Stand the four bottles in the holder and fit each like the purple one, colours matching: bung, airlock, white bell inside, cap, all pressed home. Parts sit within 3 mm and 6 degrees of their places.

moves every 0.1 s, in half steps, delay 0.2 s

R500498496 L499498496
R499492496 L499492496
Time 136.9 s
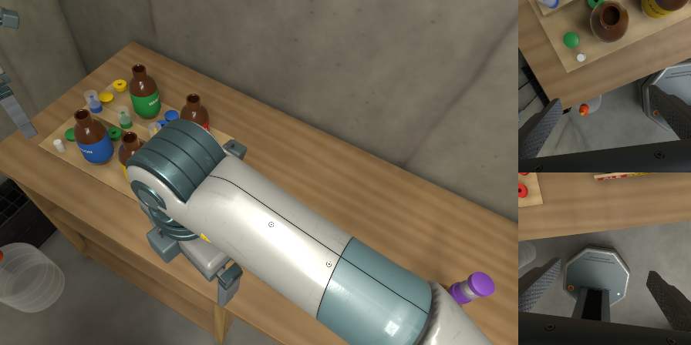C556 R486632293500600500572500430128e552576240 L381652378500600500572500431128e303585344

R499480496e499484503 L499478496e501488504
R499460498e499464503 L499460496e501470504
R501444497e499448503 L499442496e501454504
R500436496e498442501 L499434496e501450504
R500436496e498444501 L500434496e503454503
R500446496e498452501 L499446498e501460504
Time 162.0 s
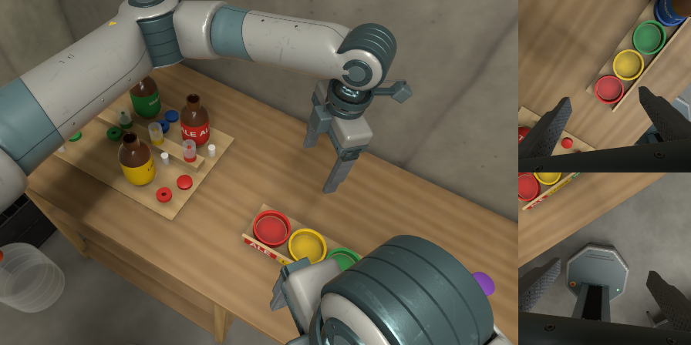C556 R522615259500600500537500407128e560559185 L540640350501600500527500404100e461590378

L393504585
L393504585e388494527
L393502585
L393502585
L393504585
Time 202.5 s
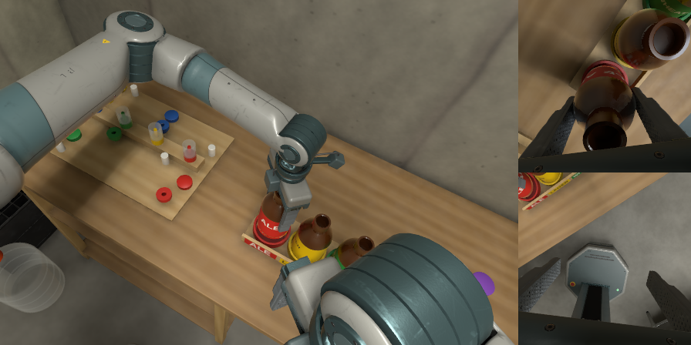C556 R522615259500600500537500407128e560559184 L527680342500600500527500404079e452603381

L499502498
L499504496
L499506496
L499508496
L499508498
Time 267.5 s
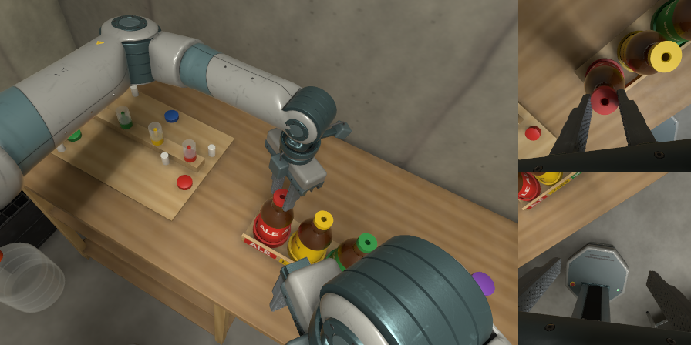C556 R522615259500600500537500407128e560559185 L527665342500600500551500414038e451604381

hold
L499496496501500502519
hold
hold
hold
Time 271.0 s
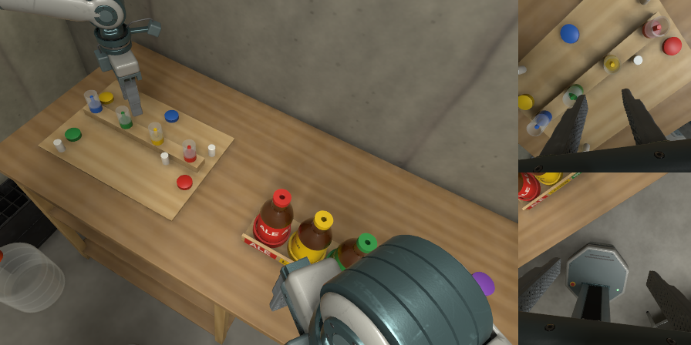C556 R522615259500600500537500407128e561559184 L433667407500600500551499414052e358575373

L387524575
L390526571
L403530565e495508498
L419532552e501514504
L447532535e507514506
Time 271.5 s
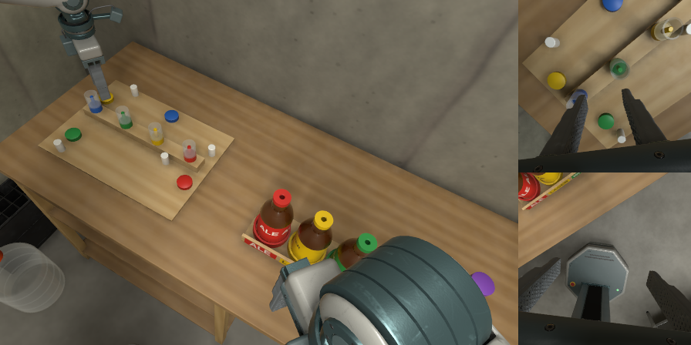C556 R522615259500600500537500407128e561559184 L409673423500600500551499414052e352572369

L468530518e510514509
L486520508
hold
L497500499
hold
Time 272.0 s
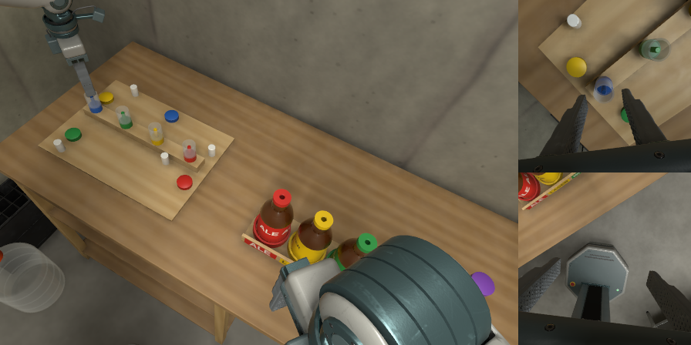C556 R522616259500600500537500407128e561559184 L398680431500600500551500414052e352574369

hold
hold
hold
hold
hold
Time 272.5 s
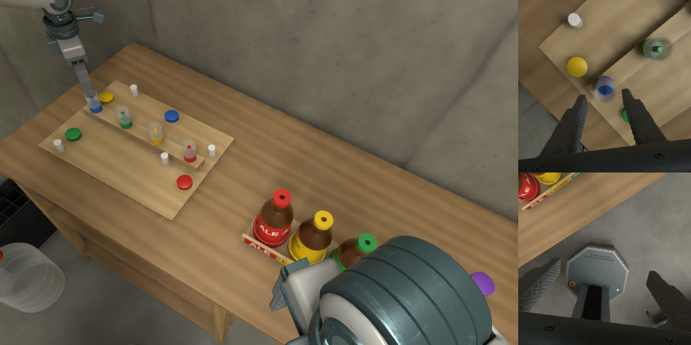C556 R522615259500600500537500407128e561559184 L397680431500600500551500414052e352574369

L500510496
L500524496
L500546496
L499560498
L499566498
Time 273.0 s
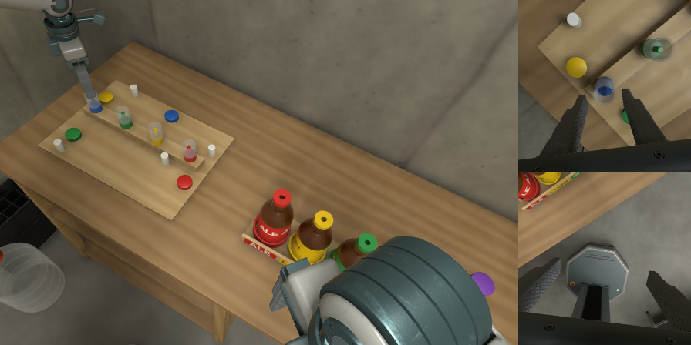C556 R522615259500600500537500407128e561559184 L398682431500600500551500414052e353575370

L497562499
L499552496
L499540496
L499524496
L499512498
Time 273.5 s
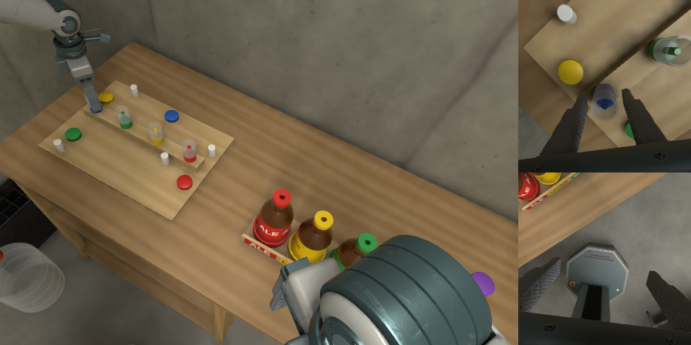C556 R522616259500600500537500407128e561559184 L398695431500600500551500414052e358578373

hold
hold
hold
L499496496500500500460
L499496496500500500460
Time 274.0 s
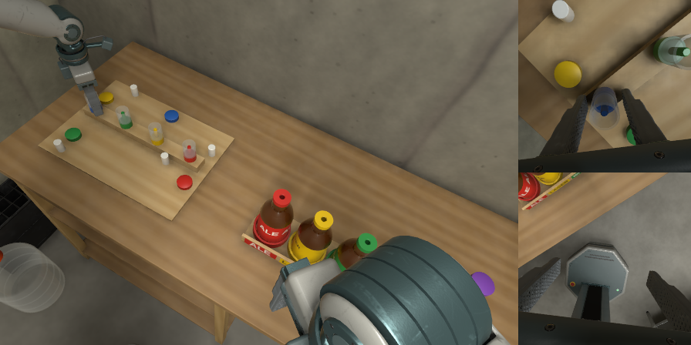C556 R522615259500600500537500407128e561559184 L398699431500600500551500414052e360579375

L499496496500500500460
L499498498500500500490
L499490498500500500490
L499474498500500500490
L499456498
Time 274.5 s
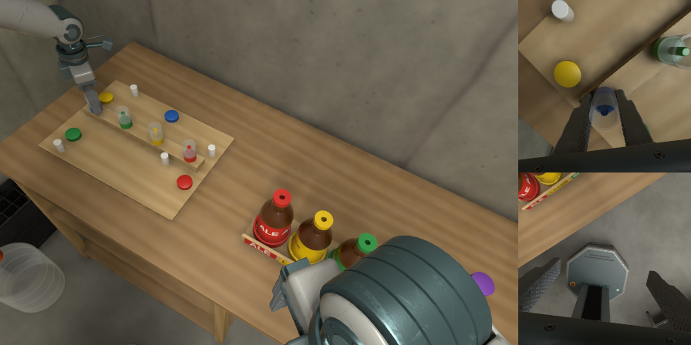C556 R522615259500600500537500407128e561559184 L398699431500600500551500414034e360579375

L499440496
L499438496
L499444496
L499462498
L499478498
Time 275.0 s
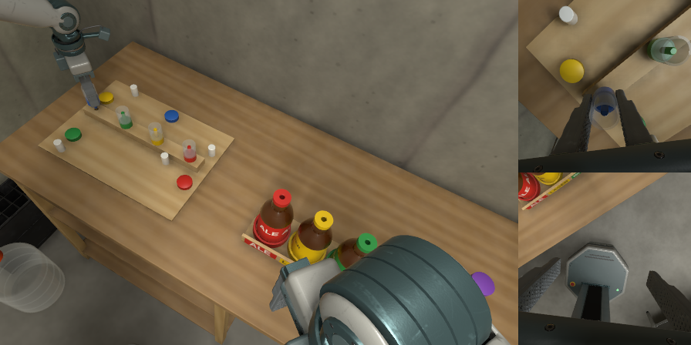C556 R522615259500600500537500407128e561559184 L398691431500600500551500414034e356576372

hold
hold
hold
L511480489
L528460479e492498495
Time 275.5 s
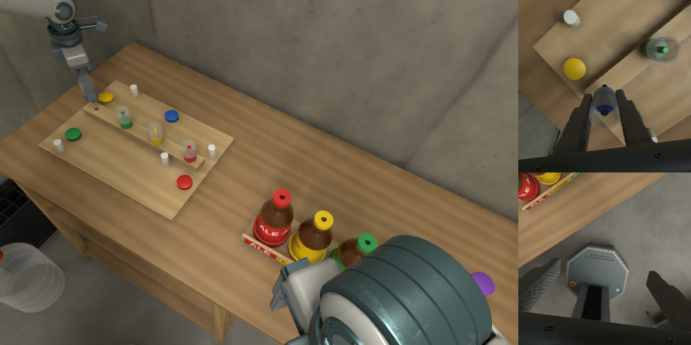C556 R522616259500600500537500407128e561559184 L398686431500600500551500414034e355575371

L555446460e492498495
L579442444
L599448433
L606456430
L609464427
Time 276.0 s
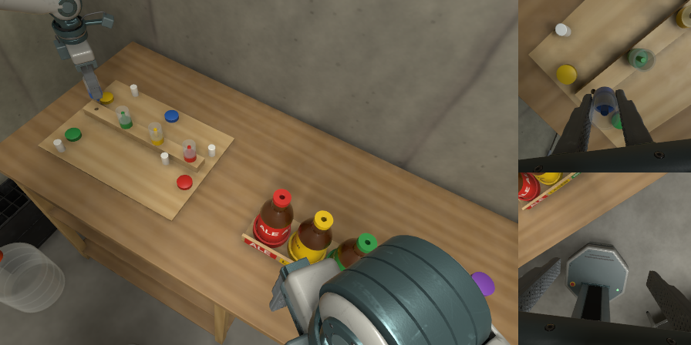C556 R522615259500600500537500407128e561559184 L406679426500600500551500414034e353574370

L609468427
L608470425
L608472425
L610472422
L610472424
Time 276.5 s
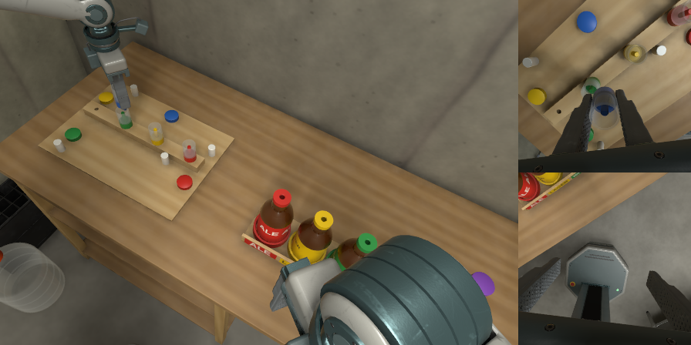C556 R522616259500600500537500407128e561559184 L429671411500600500551500414034e358575373

L610472424
L611474426
L610474424
L610474424
L608472425
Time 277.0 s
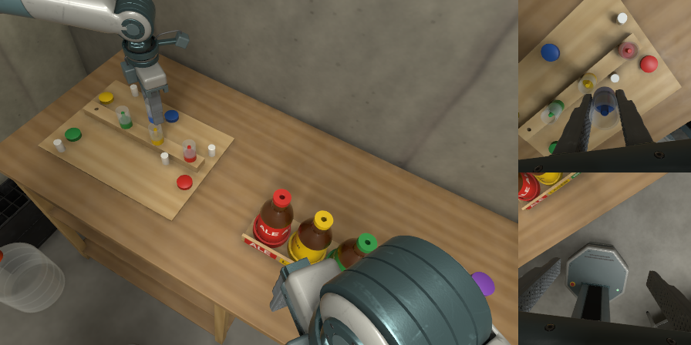C556 R522616259500600500537500407128e561559184 L453665396500600500551500414034e371581380

L608472425
L610472424e621536525
L610474424
L611472426
L610474424
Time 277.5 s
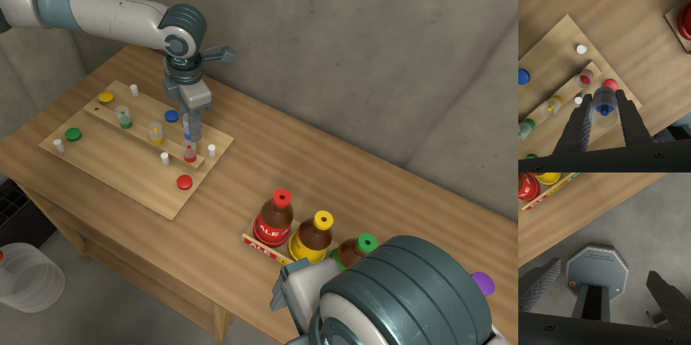C556 R522615259500600500537500407128e561559184 L477660380500600500551500414034e392590387

L610474424
L610474424
L610476424e638512486
L610478424
L610480424
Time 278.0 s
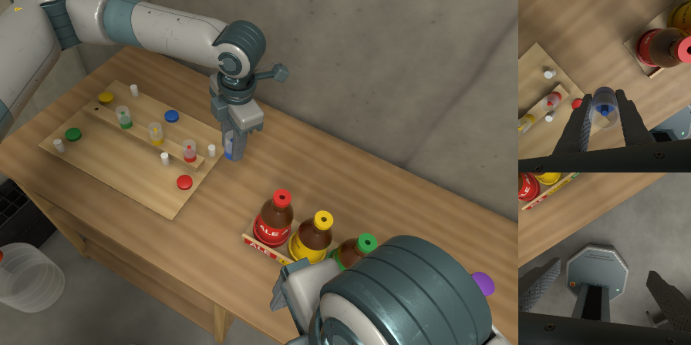C556 R522616259500600500537500407128e561559184 L501655365500600500551500414034e420596388

L610482424
L610486424
L610488424
L610488424
L612490423
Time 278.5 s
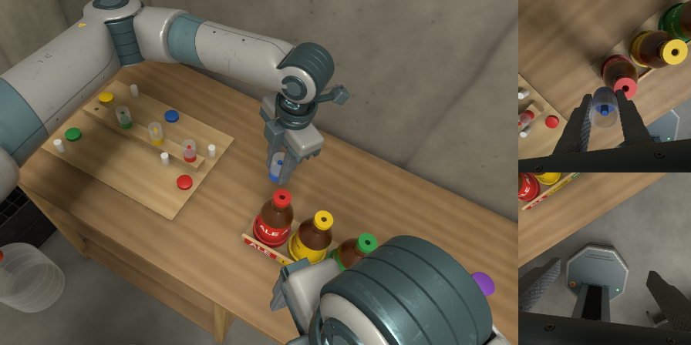C556 R522615259500600500537500407128e560559184 L525652349499600500551500414034e449597383

L611492421
L611494421
L612494423e612490417
L610494424e606486413
L610494424e603484405
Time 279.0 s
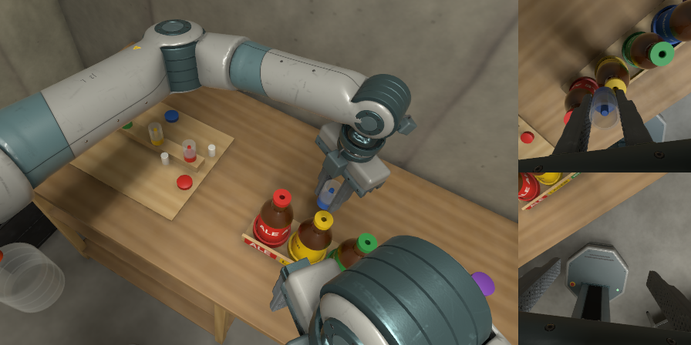C556 R522616259500600500537500407128e560559185 L550650333499600499551500414034e475597369

L610496424e600486398
L612494423
L609496427
L599500433
L584502445
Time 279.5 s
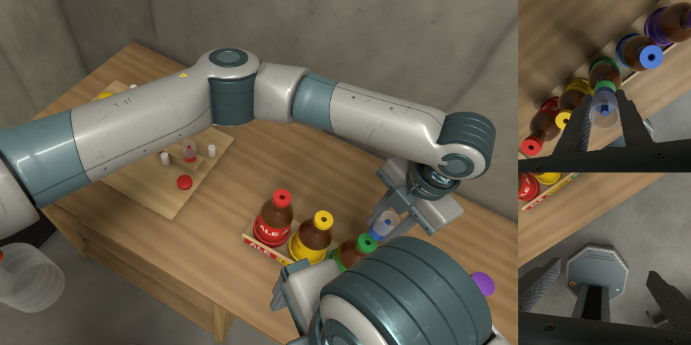C556 R522616259500600500537500407128e560559185 L574649317499600499551500414034e497594349

L560510460
L539512474
L518510487
hold
hold
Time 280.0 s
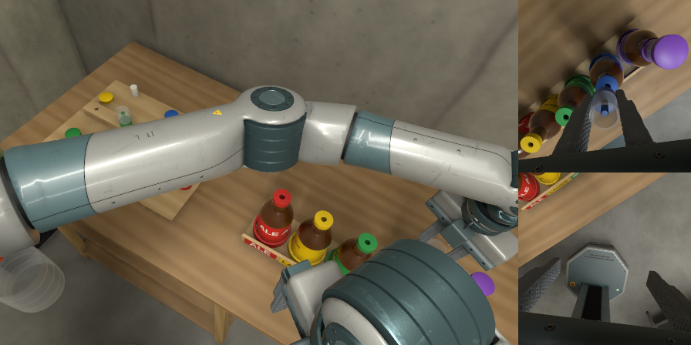C556 R523616259500600500537500407128e560559185 L592651306499600500551500414034e510592329

hold
hold
hold
L496500501
L494500502
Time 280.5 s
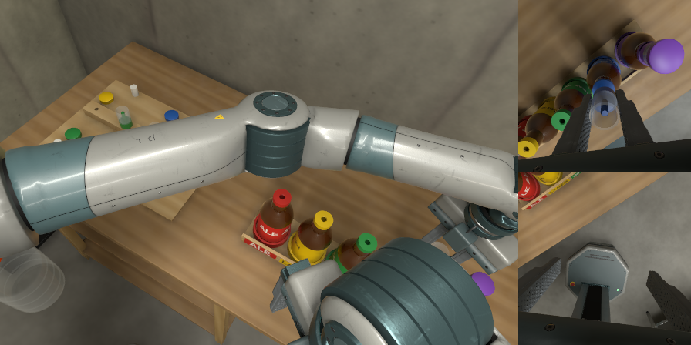C556 R522615259500600500537500407128e560559185 L593652305500600500551500414034e510592328

hold
hold
hold
hold
hold
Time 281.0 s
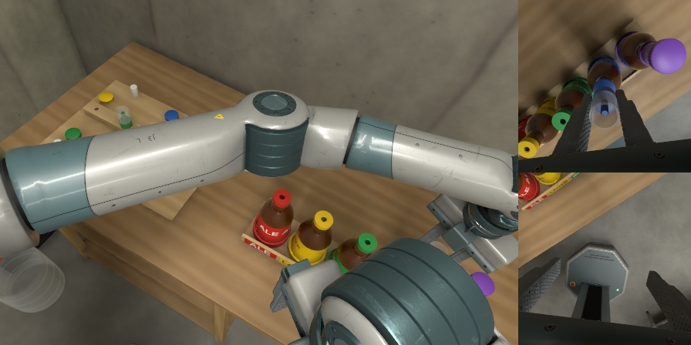C556 R522616259500600500537500407128e560559185 L592652306500600500551500414034e510592328

L497502499
L497506499
L496510500
L496510500
L496512500
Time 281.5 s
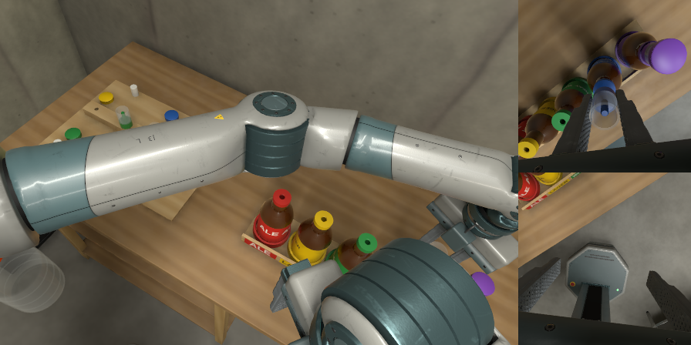C556 R522615259500600500537500407128e560559185 L593652306500600500551500414034e510593328

L497512499
L497512499
L497512499
L497512499
L497512499
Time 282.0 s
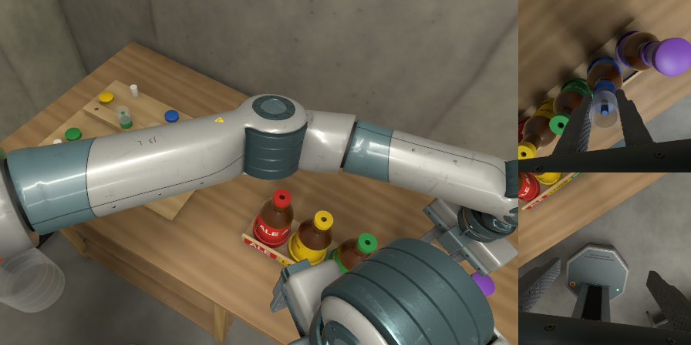C556 R522615259500600500537500407128e560559185 L592656306500600500551500414034e510595328

L497512499
L496512500
L496512500
L496512500
L497512499
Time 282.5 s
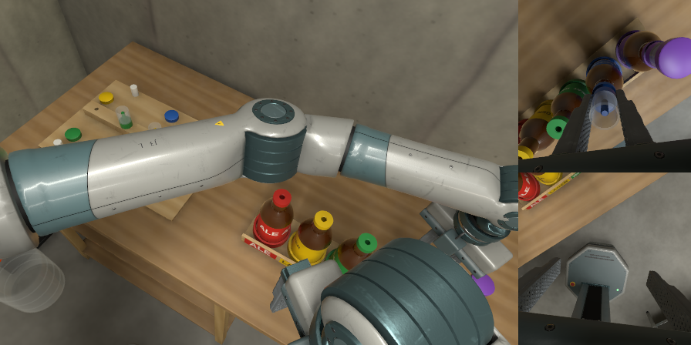C556 R522615259500600500537500407128e560559185 L592659306500600500551500414034e510596328

L497512499
L497516499
L497520499
L497526499
L497530499
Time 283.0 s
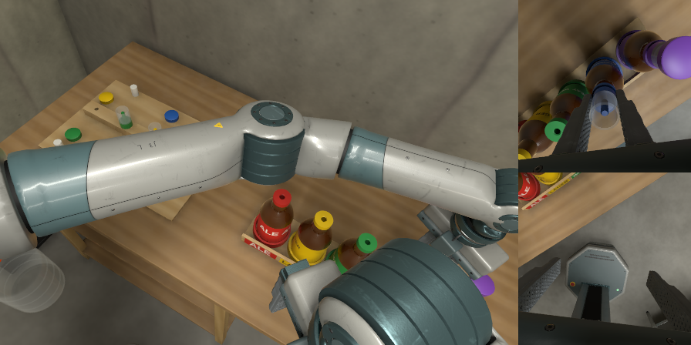C556 R522615259500600500537500407128e560559185 L592660306500600500551500414034e510597328

L497534499
L497538499
L497544499
L501502502
L500502500
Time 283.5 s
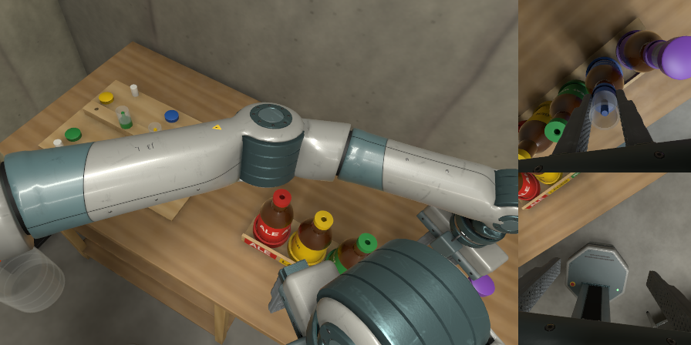C556 R522615259500600500537500407128e561559185 L592660306500600500551500414034e510598327

R503500501
L497502499
hold
hold
L495498498
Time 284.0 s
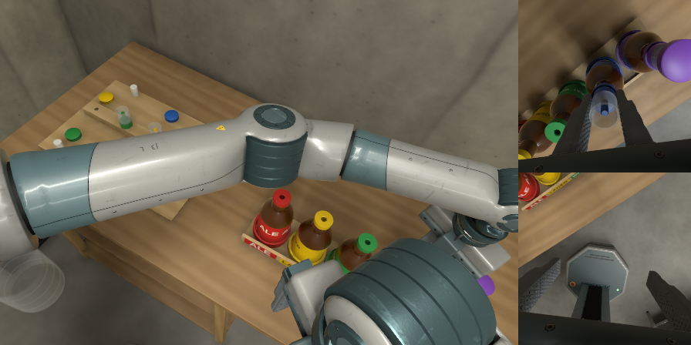C556 R523616259500600500537500407128e560559185 L593660306499600500551500414034e510597327

L497496499
L497494499
hold
hold
L496496500
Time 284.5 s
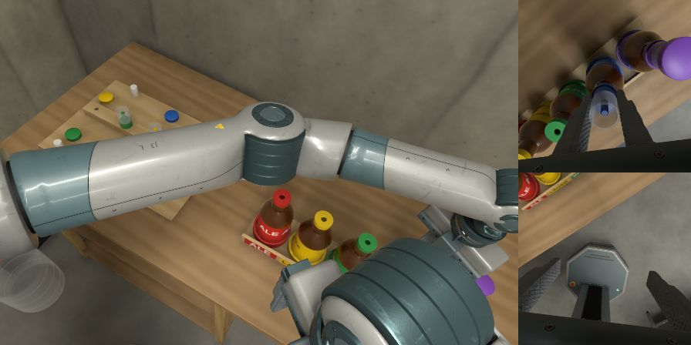C556 R523616259500600500537500407128e560559185 L593660306500600500551500414034e510598328

L496498500500500500518
hold
hold
hold
hold
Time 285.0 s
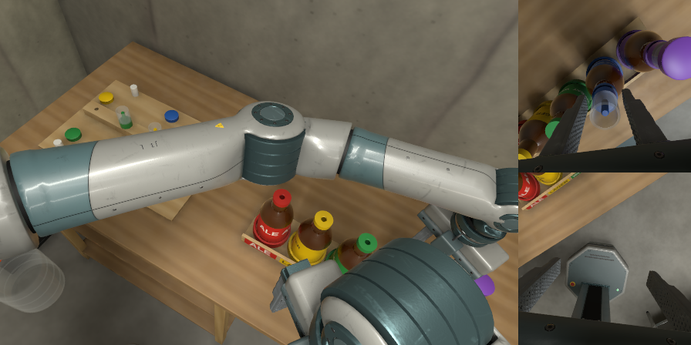C556 R522615259500600500537500407128e560559185 L592660306500600500551500414052e510598328

L497498499
hold
hold
L497472499
L496444500
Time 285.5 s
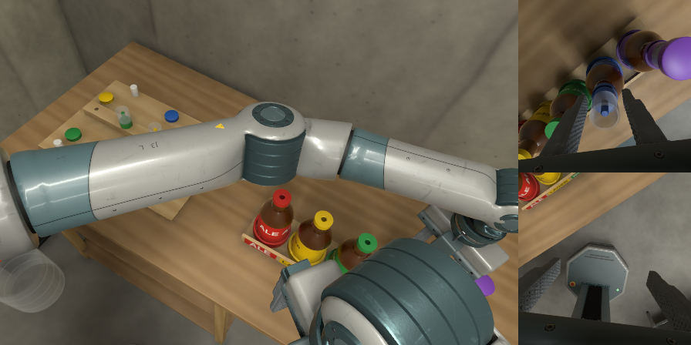C556 R522616259500600500537500407128e560559185 L592660306500600500551500414052e510598328

L494404500
L490382502
Re502506499 L483366506e500426504
L470370516e492428518
L443398535e468446557
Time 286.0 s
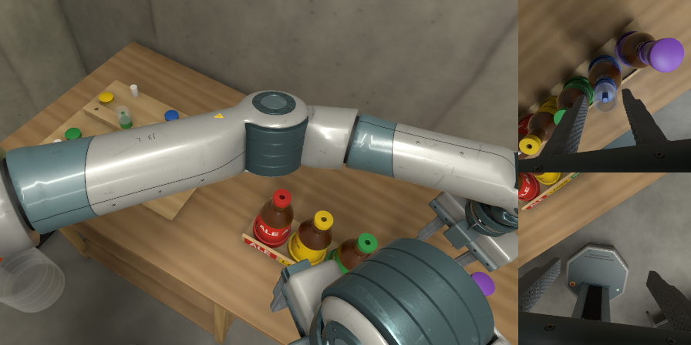C556 R522616259500600500537500407128e560559185 L592647306500600500551500414052e510591328

L417434553500500500500e447464591
L396474569e424476616
L385500575e411486621
L381518575e405502615
L381524575
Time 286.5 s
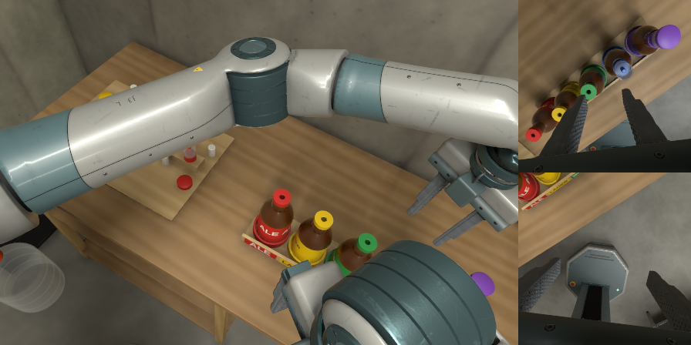C556 R522615259500600500537500407128e561558185 L580628314501600500551500414052e502580343

L382528572
L383528574
L383528574
L381528575
L383528574
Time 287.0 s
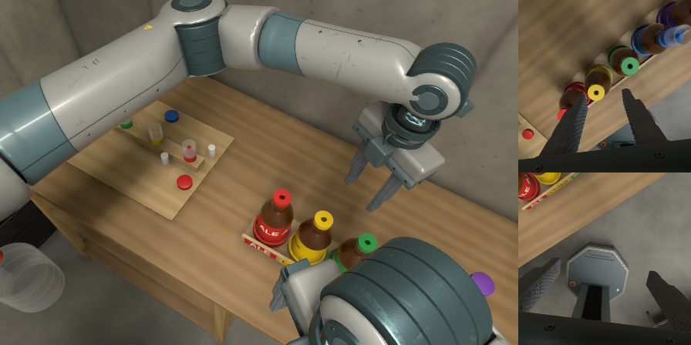C556 R522616259500600500537500407128e561559185 L556632330501600500551500414052e480582366

L382528572
Re500506500 L384528572e383512553
L384526572
L386526571
L384526572
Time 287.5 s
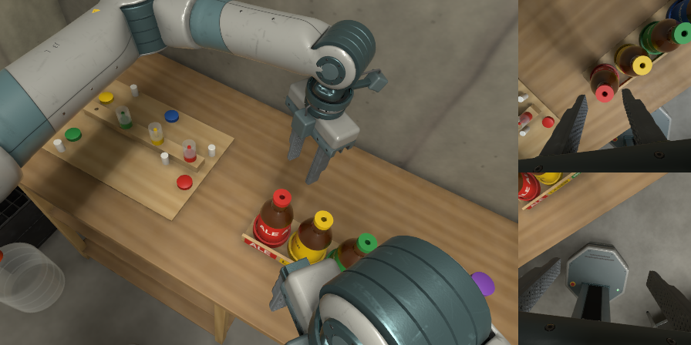C556 R522616259500600500537500407128e561559185 L531638346501600500551500414052e454587381

L385526574
L386526573
L386526573
L386526571
L386526571
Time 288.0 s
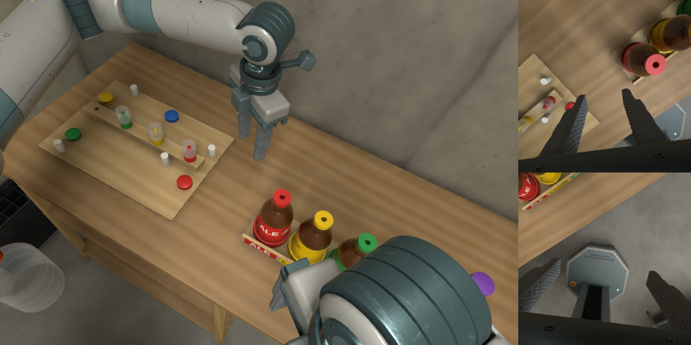C556 R522615259500600500537500407128e561559184 L506645363501600500551500414052e425589388

L384524572
L386526573
L385526574
L386526573
L386524573
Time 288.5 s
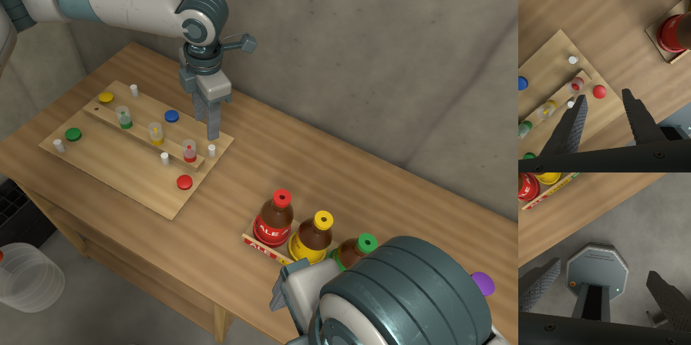C556 R522616259500600500537500407128e561559184 L482651379501600500551500414052e397588388

L386524571
L384526572
L385526574
L386528573e423484465
L388528572
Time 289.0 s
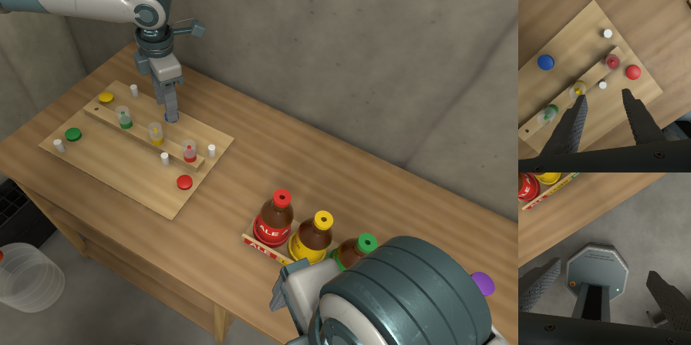C556 R522616259500600500537500407128e561559184 L457657395500600500551499414052e373583381

L389534570
L391546569
L398556564
L418566550
L443570535
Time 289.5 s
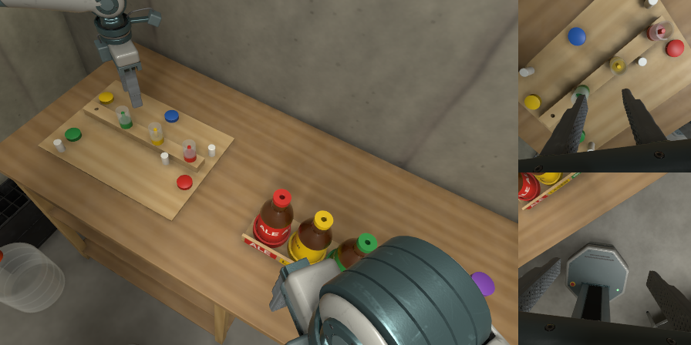C556 R522616259500600500537500407128e561559184 L433664411500600499551499414052e358579374

L470564518
L488550507
L496528500
hold
hold
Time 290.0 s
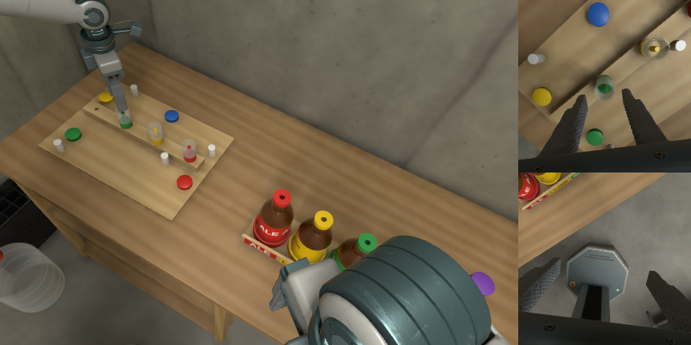C556 R522616259500600500537500407128e561559184 L422679418500600500551500414052e357579373

hold
hold
hold
hold
hold
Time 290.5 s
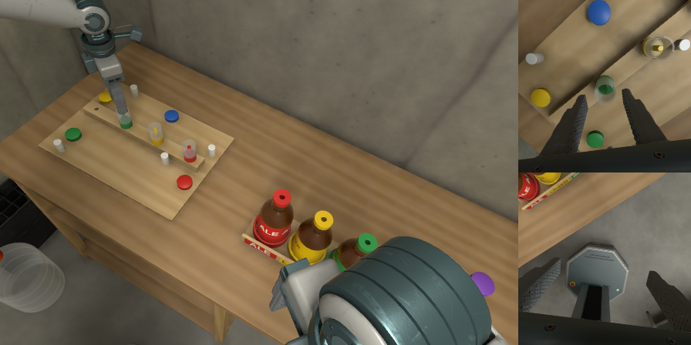C556 R522616259500600500537500407128e561559184 L421680418500600500551500414052e357579373

L502496495
hold
hold
hold
L499498498
